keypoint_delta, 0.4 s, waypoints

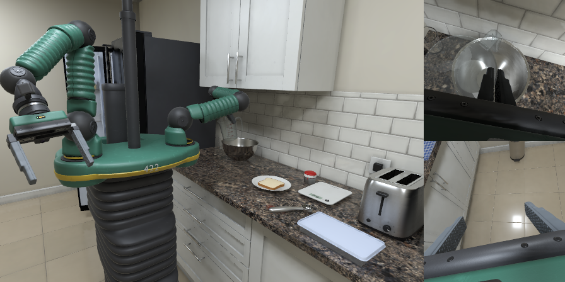R -336 198 533, 56 73 -38, -63 7 -78, 110. L 146 246 1608, 50 74 45, 64 4 -77, 6. Base. Camera 1429, 1 23 97, 100 -2 0

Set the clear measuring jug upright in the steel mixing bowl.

R500500500 L568567516477523480486523475 B500500500
